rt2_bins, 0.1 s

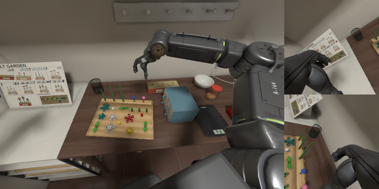R 556 -183 281, 0 0 -100, 94 35 0, 68, tips 13 -2 105, 20 77 106, 5 81 105, -8 33 55, -18 33 50. L 458 336 353, 0 0 -100, -100 0 0, 81, tips 13 10 103, 18 -89 104, 3 -90 105, -11 -90 102, -24 -88 86. Base. Head -21 46. Camera 128 -28 594, 65 -25 -72, -35 -93 0

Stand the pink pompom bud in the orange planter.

0 129 125 110 128 128 128 104 128 131 128 128 124 128 128 124 128 128 128 128 128 128 128 128 128 128 128 128 128 0 128 128 128 128 128 128 128 128 128 128 128 128 128 128 128 128 128 128 128 128
